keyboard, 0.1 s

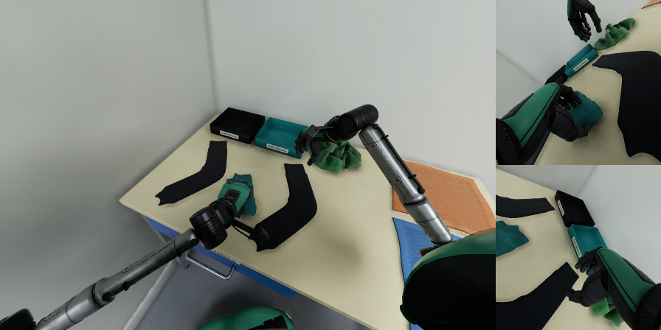R 201 400 446, 0 100 -1, -34 1 94, 45, tips 15 17 124, 21 77 125, 5 77 125, -12 78 121, -27 79 109. L -3 481 308, 9 94 31, -32 33 -89, 46, tips 15 -16 124, 21 -77 125, 4 -77 125, -12 -77 122, -27 -79 109. Base. Head -15 40. Camera 1331, 2 71 71, 100 -2 0

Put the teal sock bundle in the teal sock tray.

R> x1 L> a2 r6 s2 k1
